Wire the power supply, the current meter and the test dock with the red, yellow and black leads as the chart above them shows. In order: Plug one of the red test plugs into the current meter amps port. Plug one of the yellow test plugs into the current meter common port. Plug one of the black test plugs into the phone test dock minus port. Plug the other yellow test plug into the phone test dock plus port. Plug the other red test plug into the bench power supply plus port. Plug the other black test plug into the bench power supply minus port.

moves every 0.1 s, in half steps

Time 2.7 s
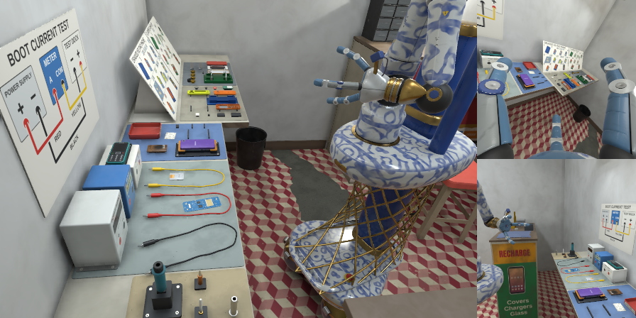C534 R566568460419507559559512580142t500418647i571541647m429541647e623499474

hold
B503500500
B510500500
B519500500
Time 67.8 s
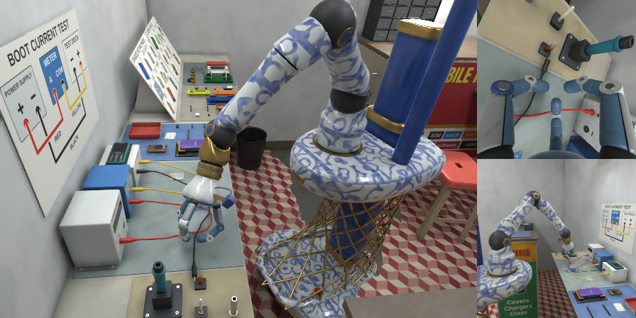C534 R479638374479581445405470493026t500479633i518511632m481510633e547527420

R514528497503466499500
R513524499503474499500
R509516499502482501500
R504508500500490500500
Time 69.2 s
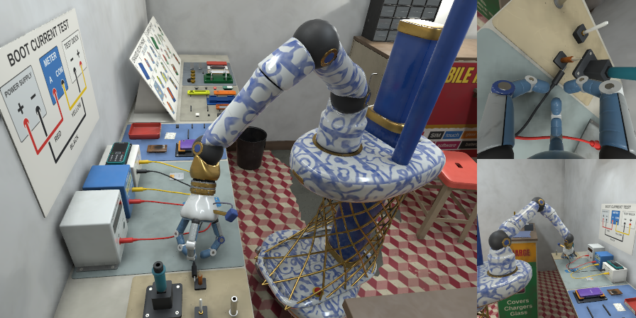C534 R481649369492582443409471472023t500481633i517510632m483510633e540536417

R495524481t500505500i496498500m504498500
R498518490t500504500i496497500m504498500
R500514496t500504500i496497500m504498500
R503510499t500504500i496497500m504498500e501510492
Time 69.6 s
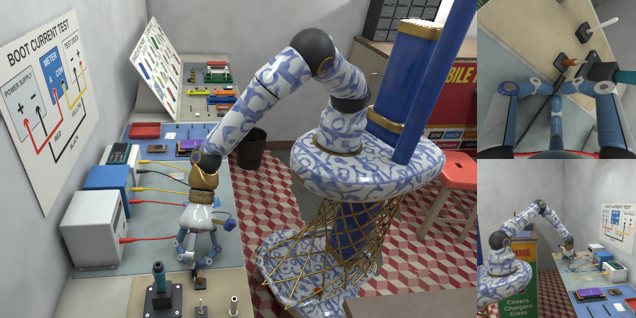C534 R481652367492582443409471472012t500486633i512507633m488507633e539539415

R502508501t500504500i496498500m504497500
R500510500t500504500i496498500m504497500
R498510499t500499500i499500500m502498500
R498512499t500504497i494497496m505496496
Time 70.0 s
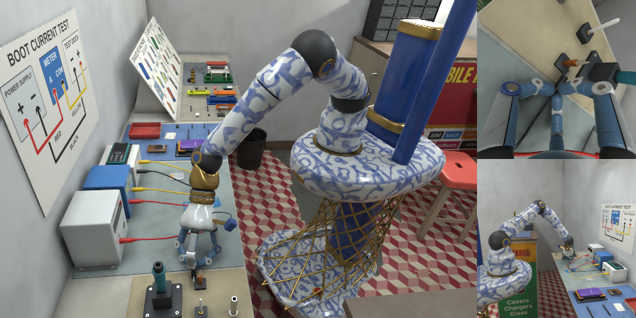C534 R481653367492581443409471472008t500488633i511506633m490507633e539540414

hold
R498510499t500504498i494497497
R498504499
R498496499500502500500
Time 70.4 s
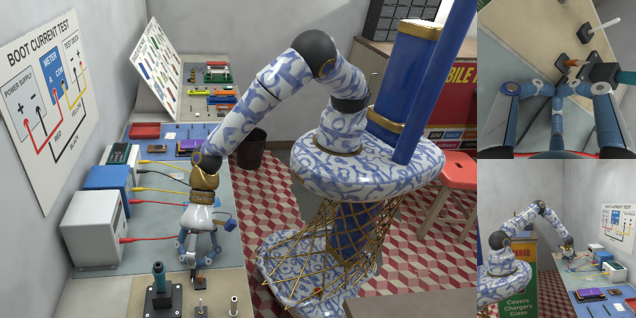C534 R481653367492582443408471472005t500489632i508505630m491506633e539540414

R496484500500504500500t500504498i495497498m506495496
R493470506497512501500t500505497m506496495
R492464510497520501500t500505497i495497498m507495495
R489462511497530501500i497499499m505496496
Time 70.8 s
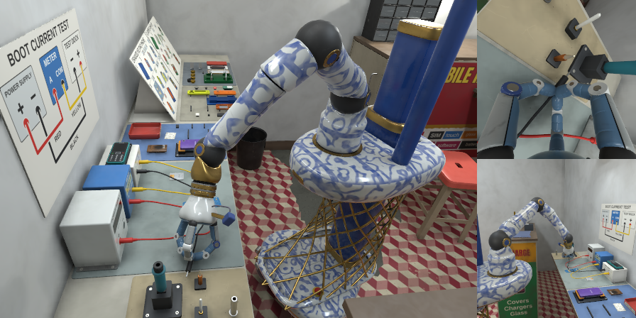C534 R479647369486581443406471482001t500490632i505503630m492506632e542536416

R486460512496534500500t500506497i496498498m507495495
R487460516496538500500t500507496i495497496m508494493
R484462517496538500500i494497496m509493493
R482466516497538503500t500508495i493496495m510492492
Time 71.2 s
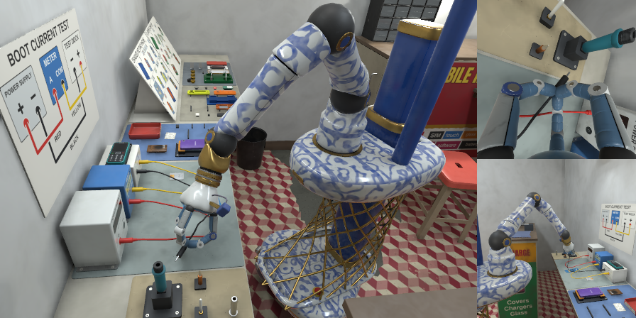C534 R475639372470579446405470509001t500490632i505503630m492507633e547528419

R479472519497538503500t500509494i492495494m511492491
R475482522497540503500t500508495i493496495m510492492e524490495
R470490524497540503500i494496496e521498487
R468496525497538503500i493496495e518506484
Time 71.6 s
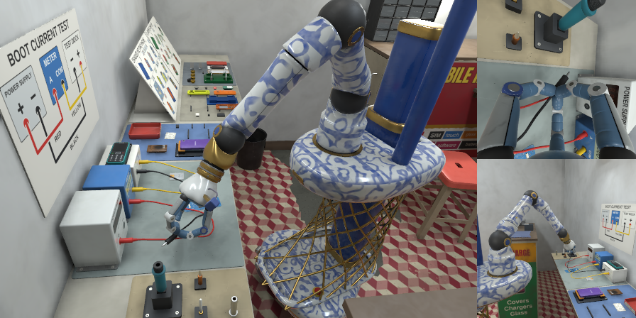C534 R469635377454577455412468536001t500491633i505503630m492507633e552525418

R467500527497540503500t500509494i492495494m512491490e516510478
R467502527498540504500t500510493i490494493m513491489e517514475
R467500527498540504500t500511492i490494492m514490488e518516473
R467500527498538504500
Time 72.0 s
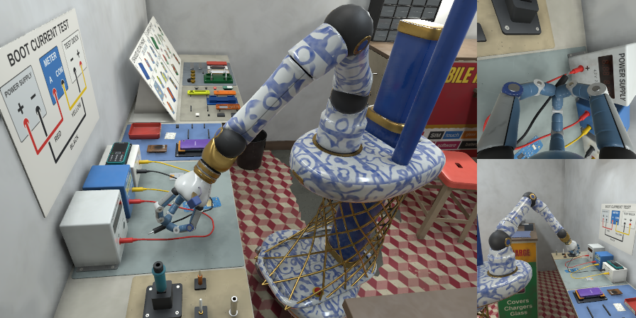C534 R462635383441575469427467559001t500491633i505503631m492506633e554528414

R465502527498538504500
R466506525498538504500
R470512524498540504500
R475518518500536504500
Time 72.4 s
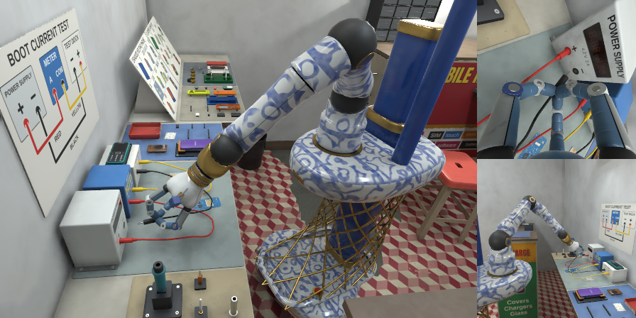C534 R455637389433573485447466578001t500491633i505503631m492506633e556533409

R476522511500530504500
R478524506501520503500
R481520503501512503500t500510493i491495493m512491489
R487514501499506502500t500509494i492496494m511492491
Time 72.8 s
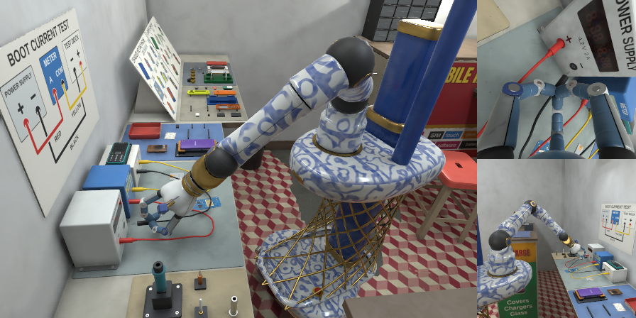C534 R451641391430572495458465584001t500491633i505503631m492507634e555540404

R491508501i493496495m510492492
R494502500
Rm510492491
hold
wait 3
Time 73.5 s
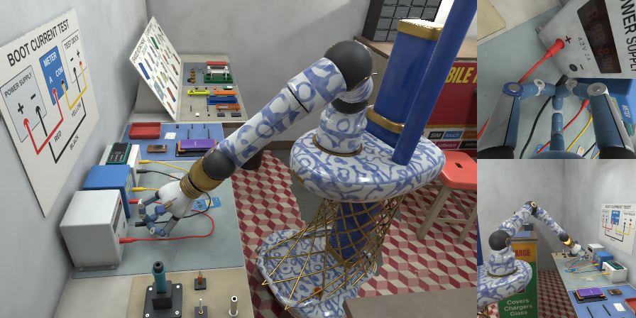C534 R450642391430571495458465584001t500491633i505503631m492507634e554542403

hold
R500498500
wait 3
R497500501500502500500
R494500500500504500500
R492500499500504500500
R488500497499504502500
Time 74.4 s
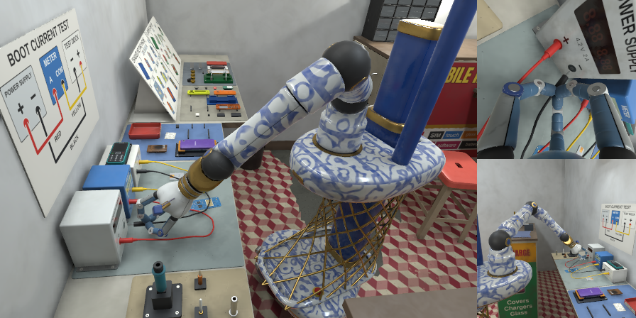C534 R449642391430571496460465585001t500491633i505503631m492507634e554542404

R487500499499504502500
R486498498
R486498496
R488498497
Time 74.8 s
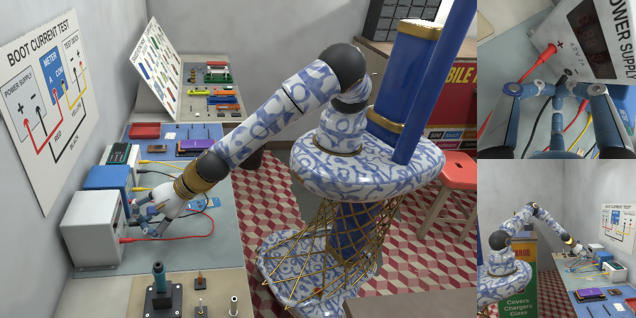C534 R446642390430571497462465586001t500491633i505503631m492507634e552543404

R492498499
R492498499i492495493m512491490
Rt500510492i490494492m513491488
Rt500511492i489494491m514490487
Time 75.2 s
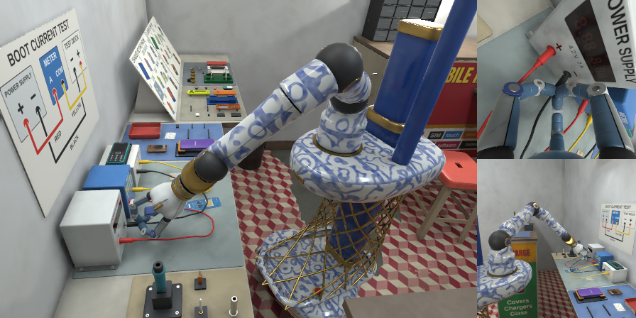C534 R445642390430571497462465585001t500491633i505503631m492506634e551543404

R497500501
hold
hold
R496498500
R493498501
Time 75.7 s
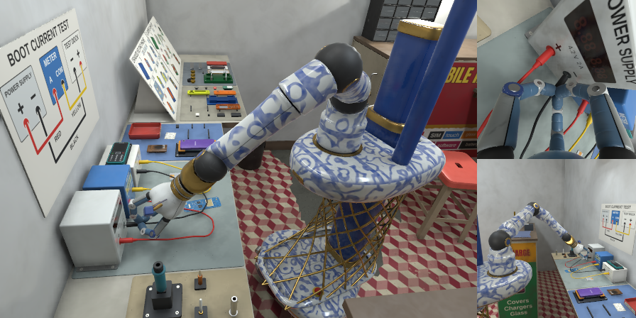C534 R445642390430571497462465585001t500491633i505503631m492506634e550543404

R488498502
R482498501
R480500500
R478500501
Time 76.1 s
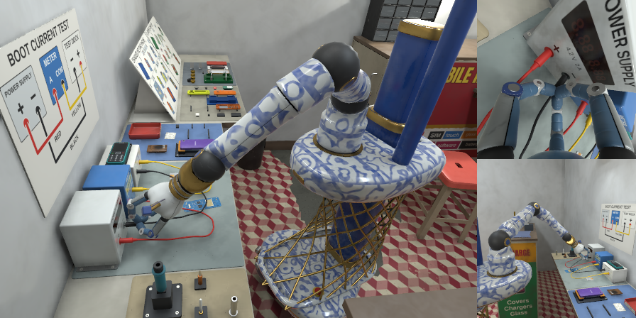C534 R444642390430571497461465585001t500490633i504503630m492506634e549543405

R477502503
R481502503
R484500502
R488498502
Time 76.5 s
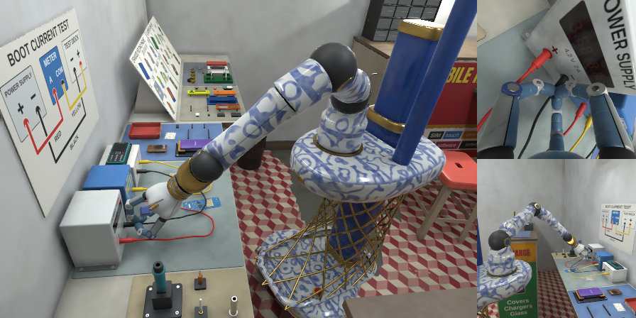C534 R443642390430571497461465585001t500490633i504502630m492506633e548544406

R495498502
R501498503
R506500502500502500500
R507500503
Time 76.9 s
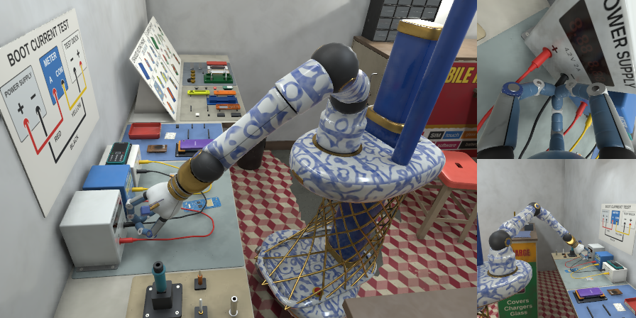C534 R443642390430571498462465586001t500490633i505502631m492506634e549544405

hold
R506498502
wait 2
Rt500510492i491495492m512491488
R504498500t500501496i500500497m503496494
Rt500492500i510506501m493502498
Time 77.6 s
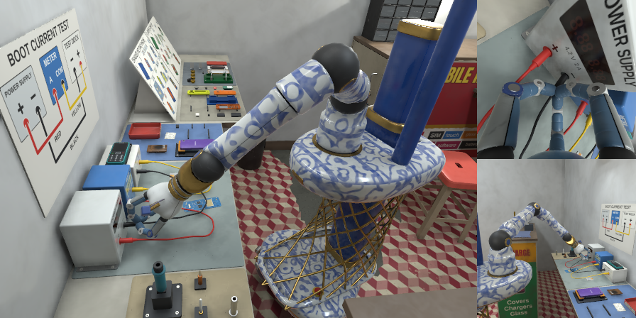C534 R444642390430571498462465586001t500490633i505503631m492506633e549544405

Rt500489500i513508502m489504499
Rt500489501m489505501
R500500500t500495500m494503501
hold
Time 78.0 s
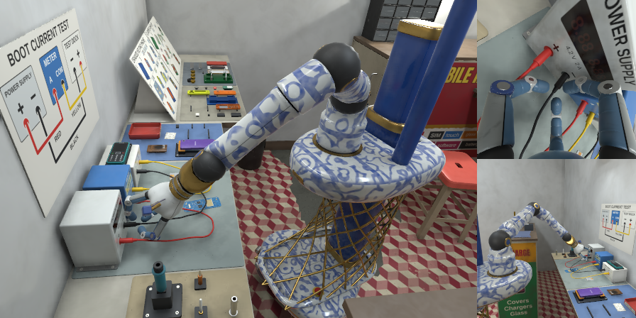C534 R444642390430571498462465586025t500479633i517510633m482510632e550543405

hold
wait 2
R500496500
R504494500
R514486502
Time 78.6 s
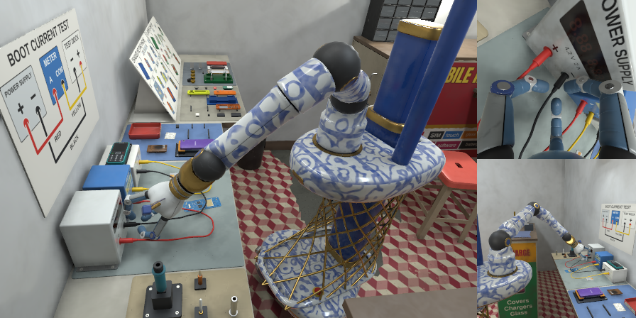C534 R444641390430571498462465586026t500479633i518510633m482510632e550543405

R524474504
R538456507500498504500
R553442509501494509500
R565430510500494511500
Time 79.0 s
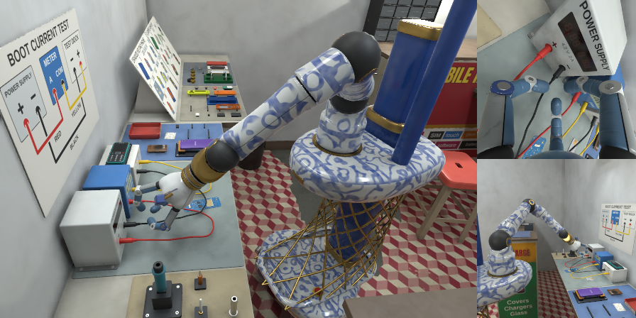C534 R452632391427569496461464585026t500479633i518511633m482510632e560537404

R571424512499494513500
R568424513501494513500e614480492
R566426513501492513500
R554440510499494513500
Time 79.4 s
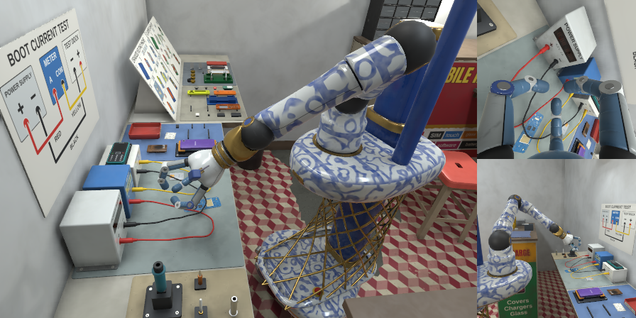C534 R466616393422562491460461583026t500479633i518511633m482510632e583531403

R538456507500496511500
R521474502
R508488501
hold
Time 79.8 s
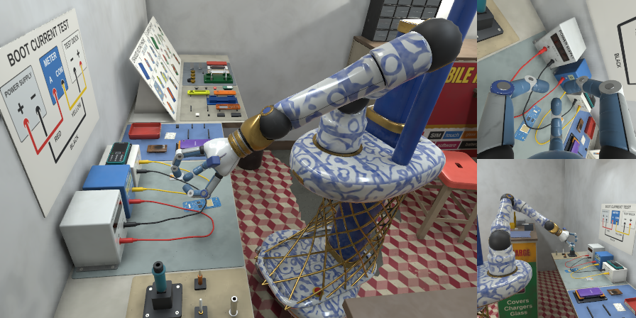C534 R472609394419558489460459582026t500479633i518511633m482510632e592530404

hold
hold
hold
hold
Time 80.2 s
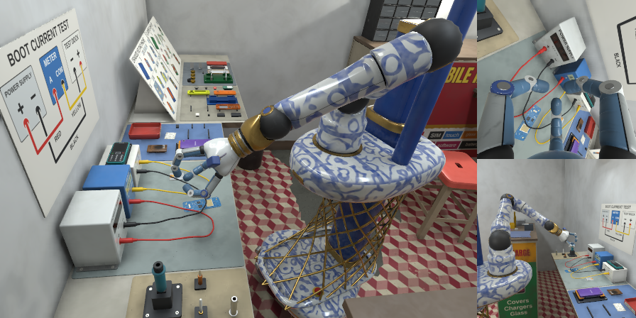C534 R472609394419558489460459582026t500479633i518511633m482510632e592530404

hold
hold
hold
hold
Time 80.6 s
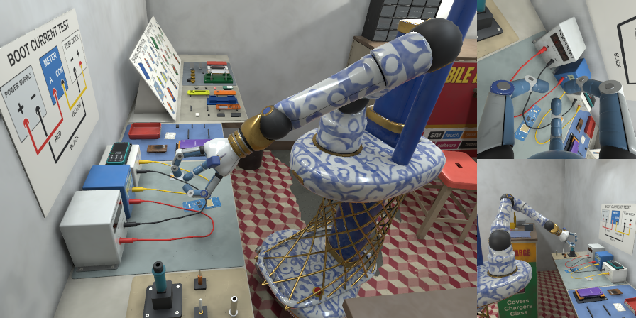C534 R472609394419558489460459582026t500479633i518511633m482510632e592530404

done
